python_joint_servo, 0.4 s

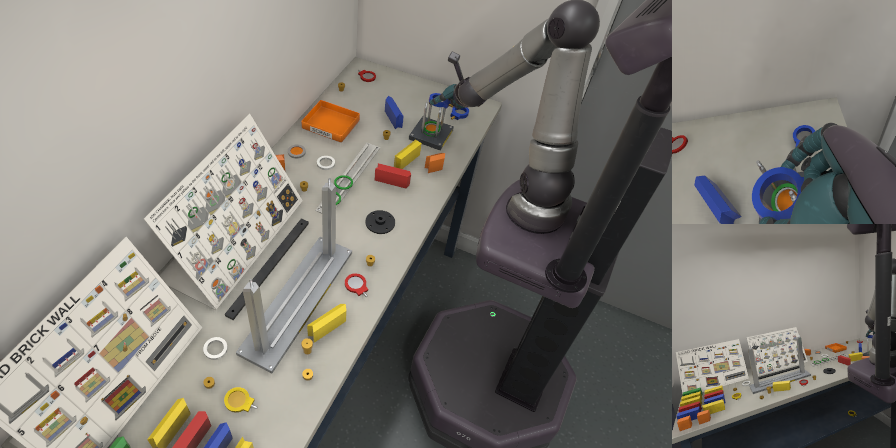R joints 55 20 24 127 -118 27 -162, 446 -302 174, 71 -7 -70, -26 -95 -16, 31, tips 14 15 124, 14 77 125, 7 45 63, -10 43 56, -22 41 51. Torso joints 689. Base. Camera 1 1083 1258, 32 -56 -76, -86 -50 0
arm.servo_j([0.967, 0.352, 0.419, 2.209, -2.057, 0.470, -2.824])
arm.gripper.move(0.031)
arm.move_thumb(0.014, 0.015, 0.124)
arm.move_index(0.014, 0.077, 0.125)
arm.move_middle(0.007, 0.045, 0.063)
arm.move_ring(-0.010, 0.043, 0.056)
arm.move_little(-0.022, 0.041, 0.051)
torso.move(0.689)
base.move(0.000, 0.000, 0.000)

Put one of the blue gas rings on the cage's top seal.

arm.servo_j([1.049, 0.440, 0.410, 2.118, -2.246, 0.381, -2.777])
arm.gripper.move(0.016)
arm.move_thumb(0.016, 0.045, 0.117)
arm.move_index(0.019, 0.047, 0.118)
arm.move_little(-0.021, 0.041, 0.052)
